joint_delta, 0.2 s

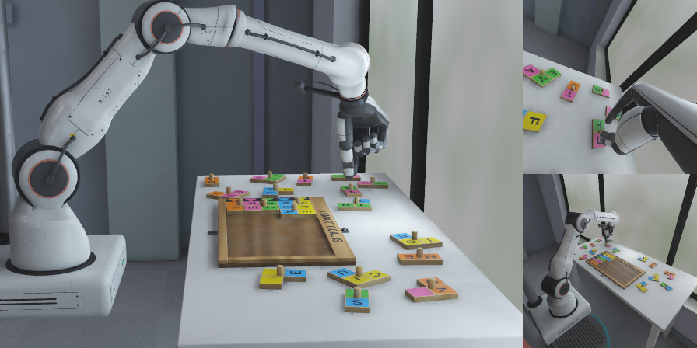R joints -17 34 73 19 60 -81, 706 316 60, 0 0 -100, 42 91 0, 8, tips 21 46 176, 23 87 178, 8 62 106, -14 57 94, -30 56 84. Torso joints 304. Base. Camera 384 -1474 448, 6 97 -22, 100 -6 0

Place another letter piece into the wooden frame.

R501503510510488493499t500501500i501500500m500500500r500500500l500500500 B500500500
